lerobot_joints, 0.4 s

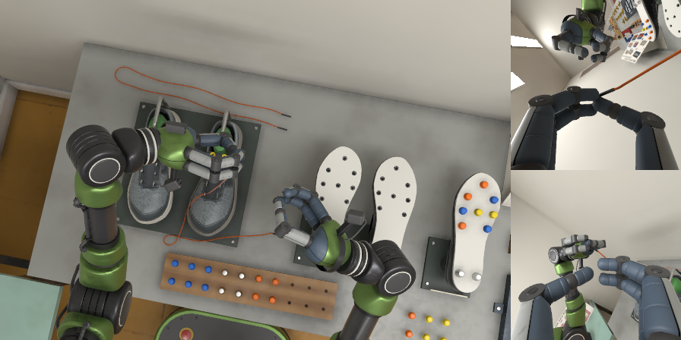R joints 9 12 113 118 -77 73, 575 -73 500, 54 84 3, 56 -34 -75, 5, tips 0 -12 129, 12 11 130, -12 10 131. L joints -1 34 105 49 -96 -83, 623 -8 524, 0 -100 -2, 65 2 -76, 0, tips 0 5 128, 12 -5 131, -12 -5 130. Torso joints 674. Base. Camera 489 -66 1452, 13 4 -99, 19 -98 -1
{"right_j1.pos": 8.7, "right_j2.pos": 11.8, "right_j3.pos": 113.3, "right_j4.pos": 117.9, "right_j5.pos": -77.0, "right_j6.pos": 73.4, "right_grip.pos": 4, "right_thumb_x.pos": 0.0, "right_thumb_y.pos": -11.5, "right_thumb_z.pos": 129.2, "right_index_x.pos": 11.5, "right_index_y.pos": 10.6, "right_index_z.pos": 130.5, "right_middle_x.pos": -11.5, "right_middle_y.pos": 10.5, "right_middle_z.pos": 130.8, "left_j1.pos": -0.7, "left_j2.pos": 34.4, "left_j3.pos": 105.5, "left_j4.pos": 48.8, "left_j5.pos": -96.3, "left_j6.pos": -83.1, "left_grip.pos": 0, "left_thumb_x.pos": 0.0, "left_thumb_y.pos": 4.6, "left_thumb_z.pos": 128.4, "left_index_x.pos": 11.5, "left_index_y.pos": -4.9, "left_index_z.pos": 130.5, "left_middle_x.pos": -11.5, "left_middle_y.pos": -4.7, "left_middle_z.pos": 130.0, "t1.pos": 673.8, "forward.pos": 0.0, "left.pos": 0.0, "turn_left.pos": 0.0}

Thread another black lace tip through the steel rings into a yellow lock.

{"right_j1.pos": 2.1, "right_j2.pos": 16.0, "right_j3.pos": 108.1, "right_j4.pos": 118.0, "right_j5.pos": -72.4, "right_j6.pos": 73.0, "right_grip.pos": 4, "right_thumb_x.pos": 0.0, "right_thumb_y.pos": -11.6, "right_thumb_z.pos": 129.2, "right_index_x.pos": 11.5, "right_index_y.pos": 9.8, "right_index_z.pos": 130.4, "right_middle_x.pos": -11.5, "right_middle_y.pos": 10.6, "right_middle_z.pos": 130.8, "left_j1.pos": -1.1, "left_j2.pos": 35.8, "left_j3.pos": 105.5, "left_j4.pos": 49.0, "left_j5.pos": -97.1, "left_j6.pos": -81.7, "left_grip.pos": 0, "left_thumb_x.pos": 0.0, "left_thumb_y.pos": 3.6, "left_thumb_z.pos": 128.0, "left_index_x.pos": 11.5, "left_index_y.pos": -3.7, "left_index_z.pos": 129.4, "left_middle_x.pos": -11.5, "left_middle_y.pos": -3.4, "left_middle_z.pos": 129.6, "t1.pos": 673.7, "forward.pos": -0.1, "left.pos": 0.0, "turn_left.pos": 0.0}
